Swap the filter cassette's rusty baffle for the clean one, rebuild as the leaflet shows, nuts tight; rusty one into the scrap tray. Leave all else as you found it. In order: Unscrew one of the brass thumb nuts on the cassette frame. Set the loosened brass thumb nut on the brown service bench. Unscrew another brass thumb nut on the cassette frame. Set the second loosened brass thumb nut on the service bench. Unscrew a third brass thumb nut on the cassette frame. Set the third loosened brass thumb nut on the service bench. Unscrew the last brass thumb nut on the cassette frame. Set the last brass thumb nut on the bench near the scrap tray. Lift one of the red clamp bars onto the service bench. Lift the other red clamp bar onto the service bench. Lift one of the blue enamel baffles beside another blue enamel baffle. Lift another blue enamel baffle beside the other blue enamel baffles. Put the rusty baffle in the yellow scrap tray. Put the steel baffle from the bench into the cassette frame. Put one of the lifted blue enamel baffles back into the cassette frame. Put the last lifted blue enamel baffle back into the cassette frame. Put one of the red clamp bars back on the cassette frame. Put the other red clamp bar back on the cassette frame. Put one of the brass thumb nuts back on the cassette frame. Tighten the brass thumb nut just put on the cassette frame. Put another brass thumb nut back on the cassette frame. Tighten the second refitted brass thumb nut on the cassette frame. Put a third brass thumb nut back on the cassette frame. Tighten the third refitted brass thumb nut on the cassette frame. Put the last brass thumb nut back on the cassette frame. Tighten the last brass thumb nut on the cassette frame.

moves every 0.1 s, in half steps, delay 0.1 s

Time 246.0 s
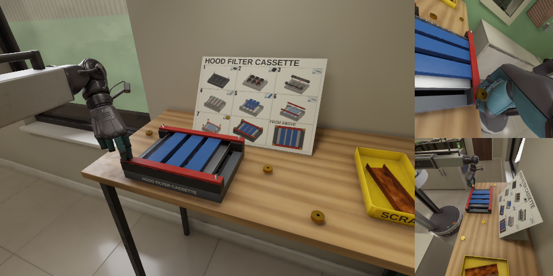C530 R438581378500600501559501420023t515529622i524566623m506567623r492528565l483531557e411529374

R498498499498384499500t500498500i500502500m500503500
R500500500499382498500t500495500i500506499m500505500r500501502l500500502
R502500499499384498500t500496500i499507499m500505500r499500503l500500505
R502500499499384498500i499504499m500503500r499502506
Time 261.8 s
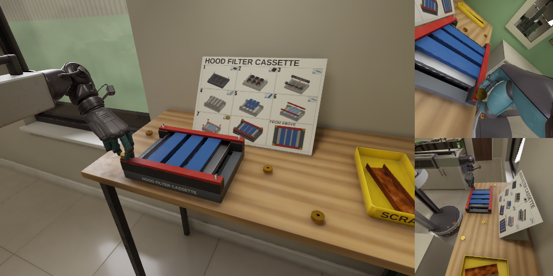C530 R438582378500600500582500443024t513528622i524567623m506566623r492529564l482531556e406529367

R504474499500496500500t501496500i500505500m500506500r500501505l500500506
R514468496500488500500l500501509
R530470490500480500500r499502507l500501507
R555484479500476500500i500499500m500499500
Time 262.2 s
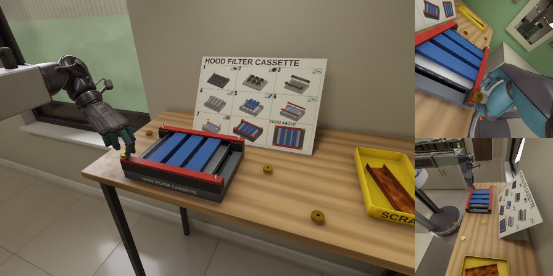C530 R438577378500600500584500445037t514522622i524574623m506574623r492529570l482531562e407525366

R579498471500470500500r499500504
R604500462500462500500r500500502l500501502
R621500455499456498500
R626500454499456498500r500501501l500500502
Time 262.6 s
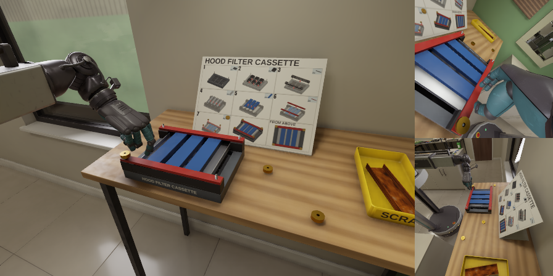C530 R456574371499600500595501468036t514522622i524573623m506573623r491531577l482532568e419523354

R626500454501454498500
R626500452501454498500
R626500452499454498500l500500501
R626500454499454498500l500500501
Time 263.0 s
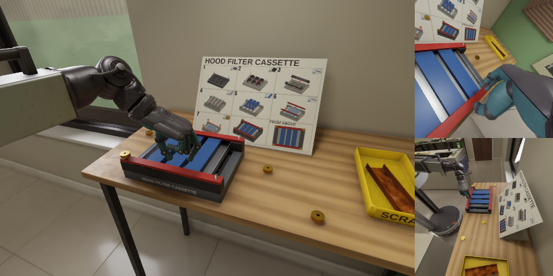C530 R483574360499600500600501502036t514522622i524573623m506573623r491532578l482532569e442523336

R626500454501456498500
R626500452502456499500
R628500451500454500500
R628500453499454498500
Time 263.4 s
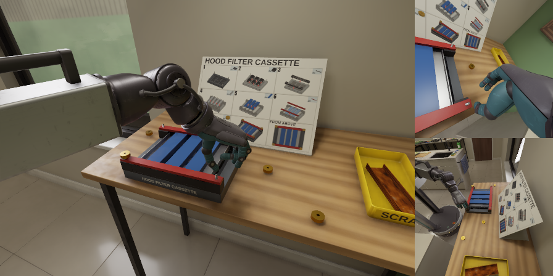C530 R511574349499600500593501537036t514522622i524573623m506573623r491532578l482532570e468523319

R624500454501456498500
R621500455501458498500
R611504458499458498500
R591512468500462500500
